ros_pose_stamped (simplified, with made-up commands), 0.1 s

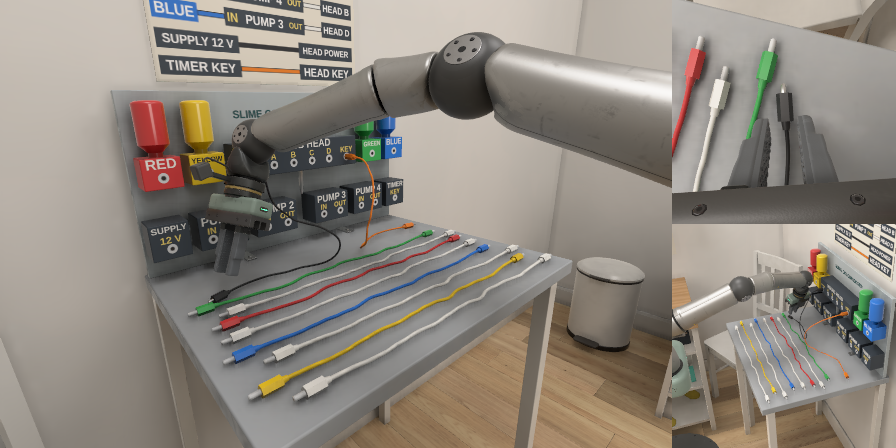R 690 234 53, -14 40 -91, 94 33 0, 20. Camera 127 422 287, 77 -58 -28, -61 -79 -4
pose: {position: {x: 0.6900, y: 0.2338, z: 0.0526}, orientation: {x: -0.566, y: -0.796, z: -0.125, w: 0.176}}
gripper: {position: 0.0204}

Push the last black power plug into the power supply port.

pose: {position: {x: 0.6903, y: 0.2418, z: 0.0356}, orientation: {x: -0.569, y: -0.793, z: -0.125, w: 0.176}}
gripper: {position: 0.0205}
